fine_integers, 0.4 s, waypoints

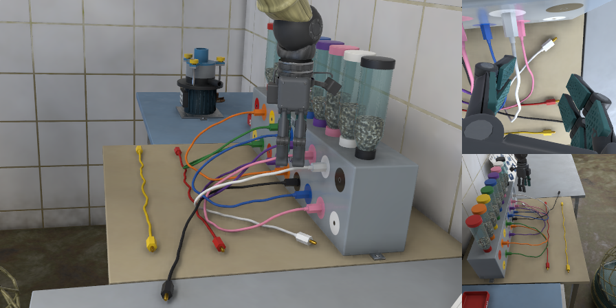R 773 -441 180, 3 -2 -100, -46 -89 0, 70. Base. Camera 327 -1335 503, 32 89 -32, 94 -33 5
77307,-44132,18008,30460,-7374,568,6974,0,0,0

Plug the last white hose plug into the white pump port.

77520,-46788,14813,27572,-14500,738,6977,7,0,2
